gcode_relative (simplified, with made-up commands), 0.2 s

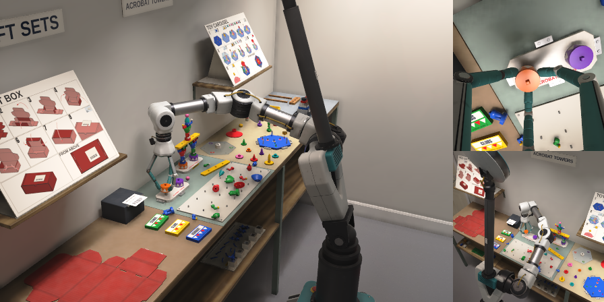R 698 95 43, 1 0 -100, -81 -58 -1, 36, tips 0 -25 199, 20 11 199, -21 12 199. Camera -228 1682 1002, 35 -84 -40, -92 -39 0

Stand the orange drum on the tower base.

G91 G1 X-2.6 Y-0.5 Z-6.3 A-0.6 B0.4 C0.5 S20.8
